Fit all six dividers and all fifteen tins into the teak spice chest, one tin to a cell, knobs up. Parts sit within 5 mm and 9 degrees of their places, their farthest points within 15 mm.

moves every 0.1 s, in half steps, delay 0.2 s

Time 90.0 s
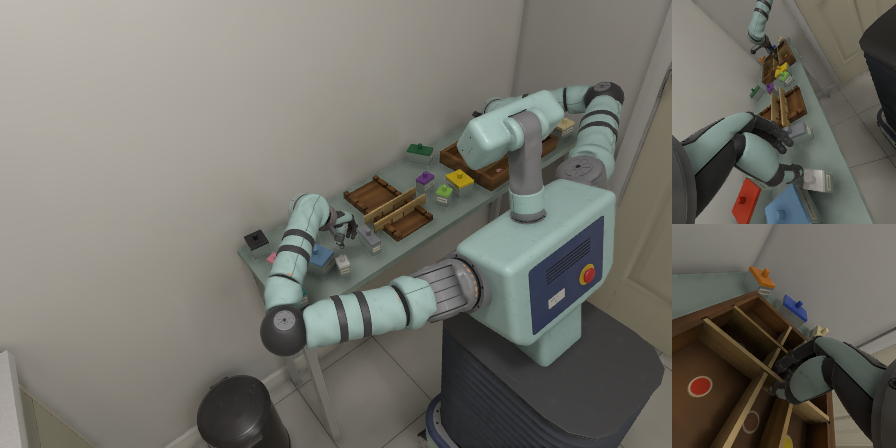C543 R618731585499600508583496555010t512527604i522549606m505550605e660667529 L483709460501600500445500416026t512480605i520441605m505442606e458675370

R425472444498474500500i499503500
R417484439498470500500
R413488436498470500500
R411490436498470500500m500501500
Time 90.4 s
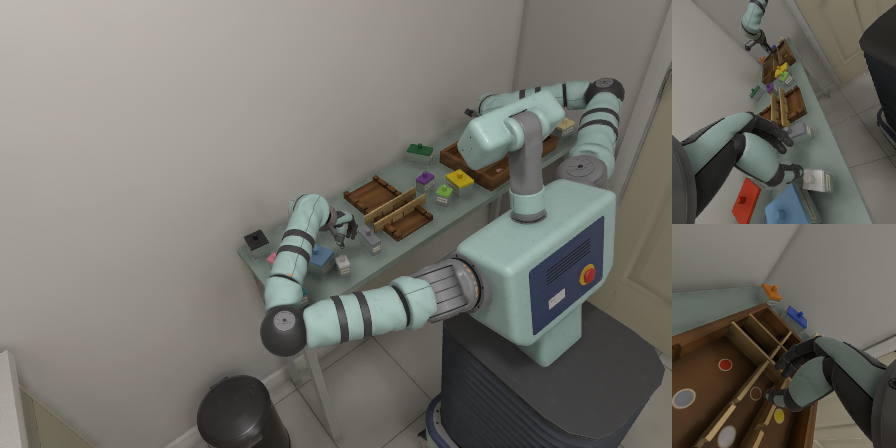C543 R605724575498600507573496568026t512520604i521559605m505558605e656665530 L483709460501600500445500416026t512480605i520441605m505442606e458675370

R413490436498470500500e445492521
R414488434498470500500e439488518
R414488434498470500500e433486518
R413492436496470499500e428484515
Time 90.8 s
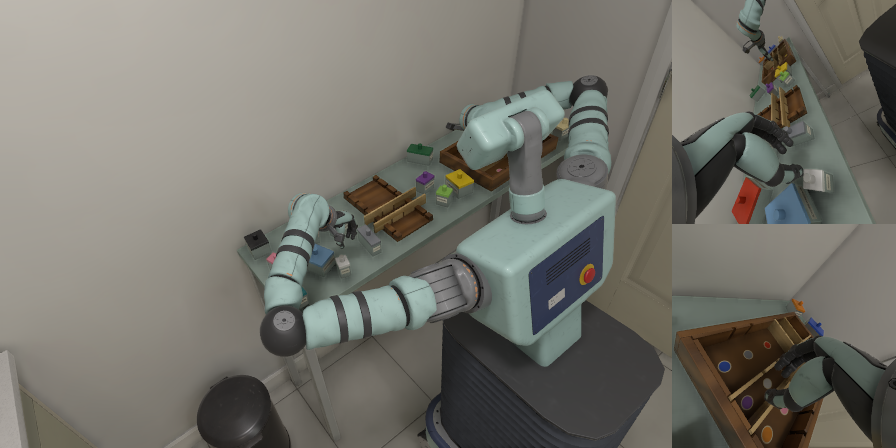C543 R585722561497600506555496583027t512519604i521559605m505559605e645663534 L483709460500600500445500416026t512480605i520441605m505442606e458675370

R411490438498470500500
R413488436498468500500
R416488435498468500500
R416488435498470502500
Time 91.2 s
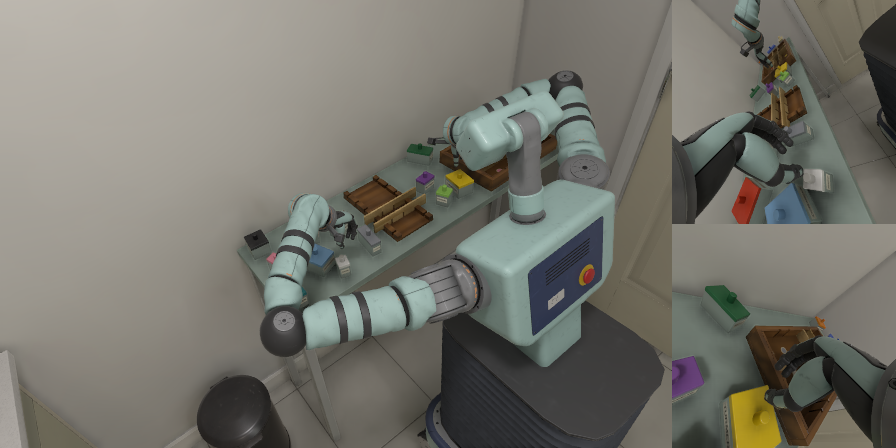C543 R565721547497600504534497594027t512519604i521559605m505559605e628660536 L482709460501600500445500416026t512480605i520441605m505442606e458675370

R413488436498470502500
R413490436498470500500e418508492
R413490436498470500500e419512488
R415488439498470500500e423516484
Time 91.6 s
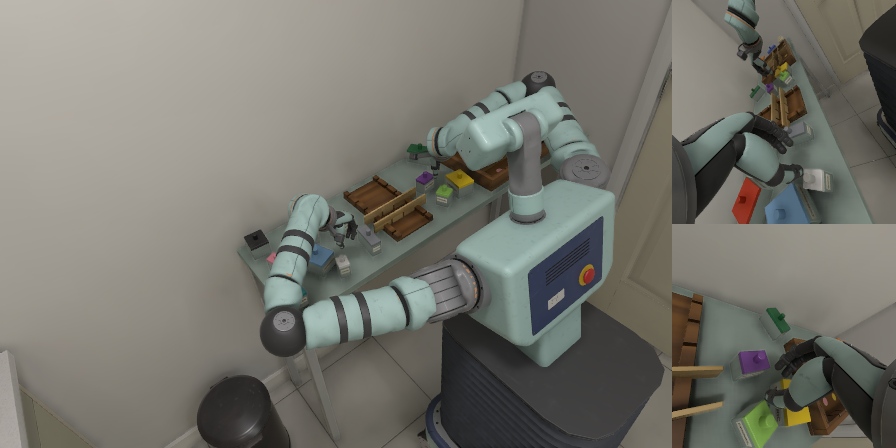C543 R546719532497600502511498599027t512519604i521559605m505559605e610659534 L482709460500600500445500416026t512480605i520441605m505442606e458675370

R419488439500470500500e426518480
R425492444500472500500
R441498456500478502500
R461500471500486502500
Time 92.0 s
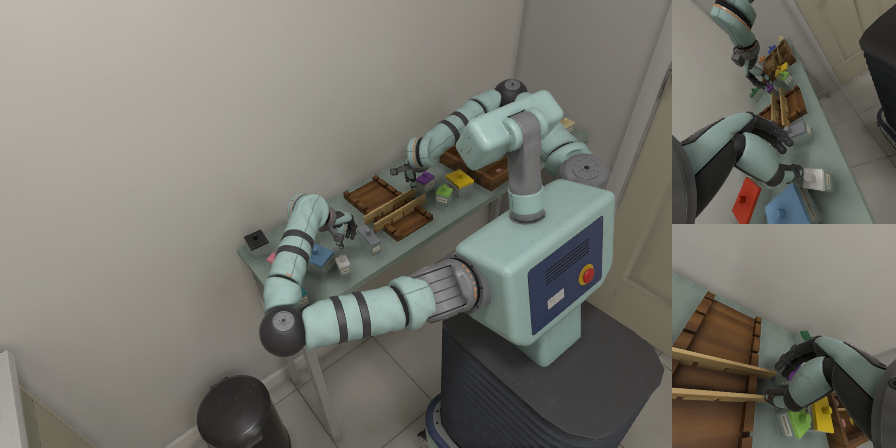C543 R526717518499600501488499599027t512519604i521559605m505559605e593661529 L482710460501600500445500416026t512480605i520441605m505442606e458675370

R483500488500492502500
hold
hold
hold
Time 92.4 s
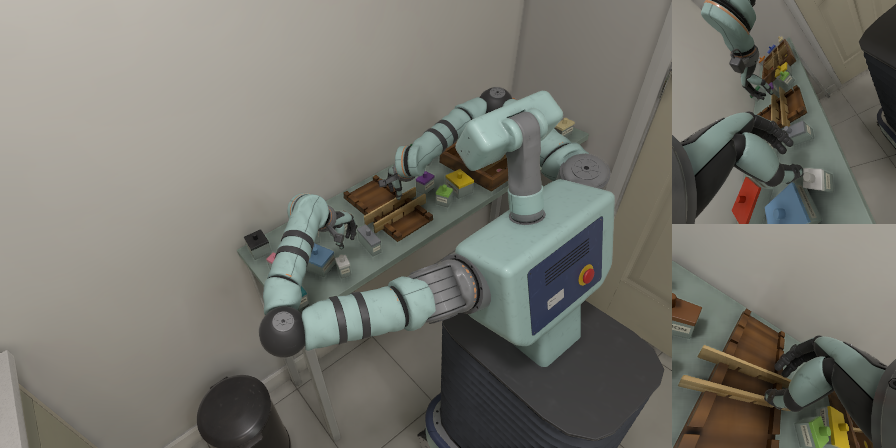C543 R519717513498600501478499598027t512519604i521559605m505559605e588663528 L482709460501600500445500416026t512480605i520441605m505442606e458675370

hold
hold
R504498501
R506498501
hold
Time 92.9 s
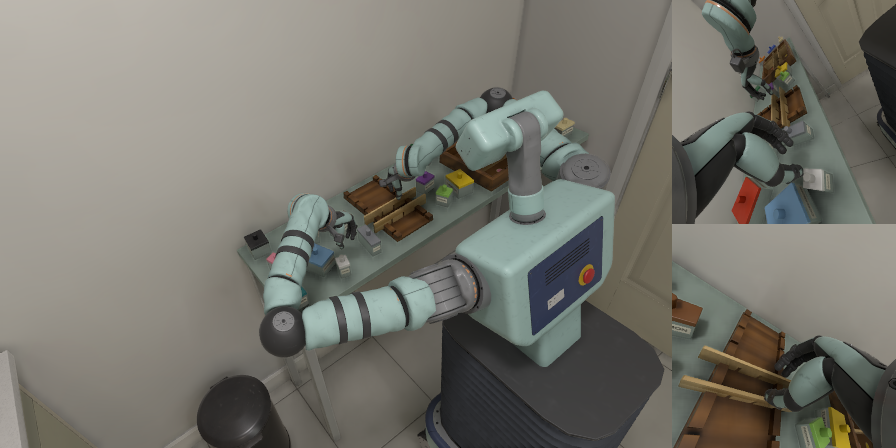C543 R519717513498600501478499598027t512519604i521559605m505559605e589663528 L482709460501600500445500416026t512480605i520441605m505442606e458675370

hold
hold
B500496500
B500485500
B499471500
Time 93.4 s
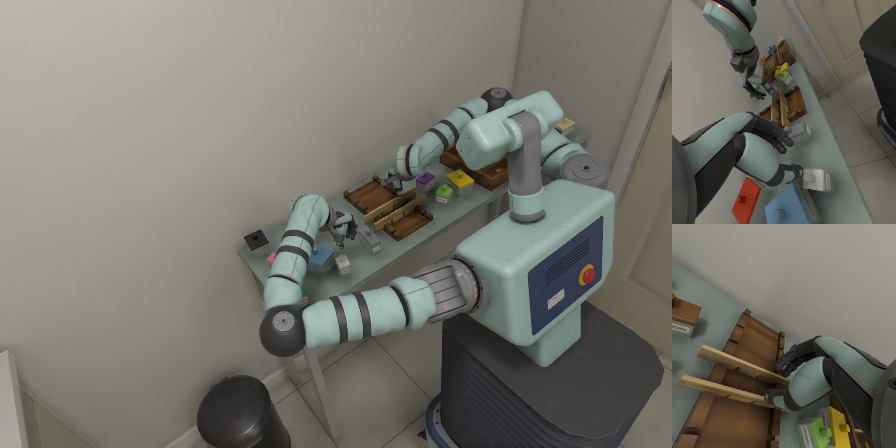C543 R519717513498600501478499598027t512519604i521559605m505559605e589663528 L482709460501600500445501416026t512480605i520441605m505442606e459675370

B499458500
B499449500
B499445500
B499447500
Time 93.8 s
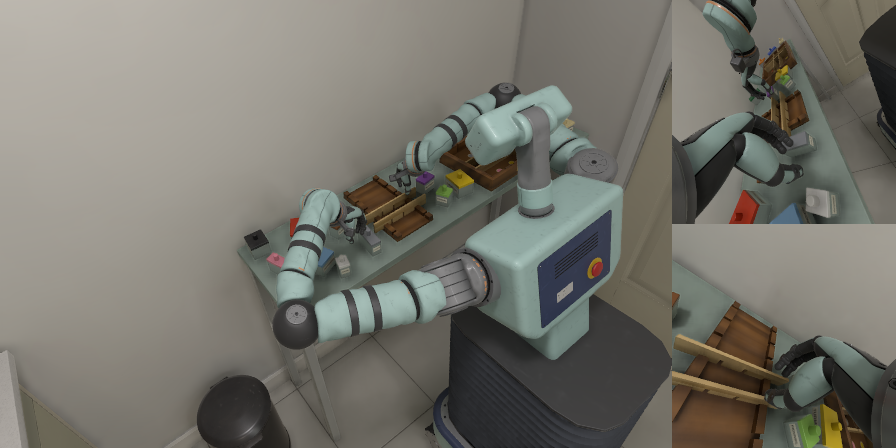C543 R531717521498600501478498598027t512519604i521559605m505559605e604663539 L494709468501600500445501416026t512480605i520441605m505442606e473676381

B499454500
B499464500
B499478500
hold
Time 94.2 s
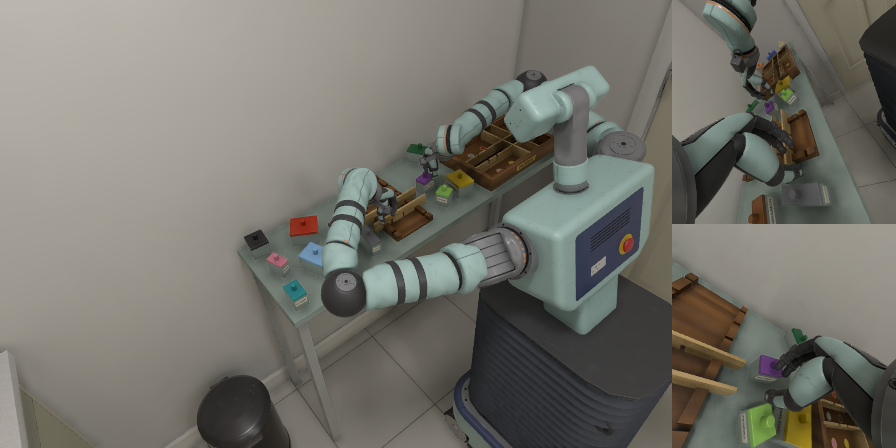C543 R550717535498600501478499598027t512519604i521559605m505559605e620663550 L514709481500600500446500416026t512480605i520441605m505442606e490675392

hold
hold
hold
hold
